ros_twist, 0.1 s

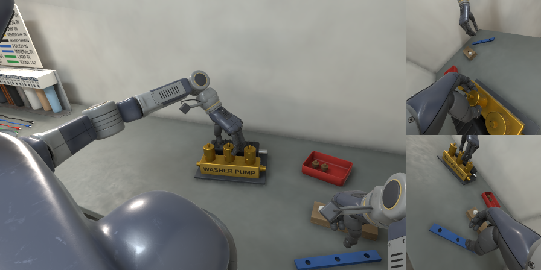R 447 -339 95, 0 0 -100, 84 54 0, 28, tips 15 26 125, 24 68 126, 7 69 126, -10 41 66, -22 39 59. L 619 27 106, 0 -1 -100, 8 100 -1, 31, tips 14 -23 124, 23 -70 125, 6 -69 125, -10 -42 56, -22 -42 51. Base. Camera -1 -334 594, 69 51 -51, 54 -84 -11

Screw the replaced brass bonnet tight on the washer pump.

right_twist: {linear: {x: 0.000, y: 0.000, z: 0.000}, angular: {x: 0.00, y: 0.00, z: 0.00}}
right_gripper: {position: 0.028}
right_thumb: {thumb_x: 0.000, thumb_y: 0.000, thumb_z: 0.000}
right_index: {index_x: 0.000, index_y: 0.000, index_z: 0.000}
right_middle: {middle_x: 0.000, middle_y: 0.000, middle_z: 0.000}
right_ring: {ring_x: 0.000, ring_y: 0.000, ring_z: 0.000}
right_little: {little_x: 0.000, little_y: 0.000, little_z: 0.000}
left_twist: {linear: {x: -0.006, y: -0.005, z: 0.002}, angular: {x: 0.04, y: -0.01, z: 1.59}}
left_gripper: {position: 0.034}
left_thumb: {thumb_x: -0.001, thumb_y: 0.015, thumb_z: 0.001}
left_index: {index_x: 0.000, index_y: -0.011, index_z: -0.001}
left_middle: {middle_x: -0.001, middle_y: -0.012, middle_z: 0.001}
left_ring: {ring_x: 0.000, ring_y: 0.000, ring_z: 0.000}
left_little: {little_x: 0.000, little_y: 0.000, little_z: 0.000}
cmd_vel: {linear: {x: 0.000, y: 0.000}, angular: {z: 0.00}}
